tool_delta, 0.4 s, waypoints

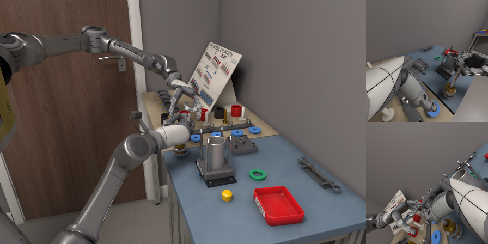R -18 358 806, 5 7 100, 100 0 -5, 7, tips 16 37 134, 26 60 136, 7 60 135, -11 47 60. L -1 393 911, -13 79 -60, -98 0 22, 58, tips 10 0 134, 17 -101 136, 6 -47 80, -11 -43 71. Base. Camera 500, -1 42 91, 100 2 0

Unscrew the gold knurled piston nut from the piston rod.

R495500499500500500493t501517494i498492497m499493497r500499500 L509485528480500526478t503484500i500516500m500500501r500500500 B500500500
